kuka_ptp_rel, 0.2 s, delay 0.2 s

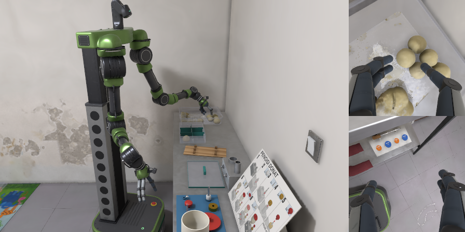R joints 55 -17 109 32 -99 38, 321 -438 803, 32 -28 -91, -16 -96 24, 126, tips 0 -75 146, 12 74 147, -12 74 147. L joints 55 19 74 49 -70 77, 505 666 864, 33 31 -89, 84 -52 13, 58, tips 0 38 146, 12 -37 147, -12 -37 147. Torso joints 672. Base. Camera 717 -1535 1672, -21 91 -36, 98 22 -1

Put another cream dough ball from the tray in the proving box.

L: PTP_REL {A1 -0.04, A2 1.32, A3 -3.98, A4 0.86, A5 1.73, A6 -2.20}
L: GRIP(58.6)
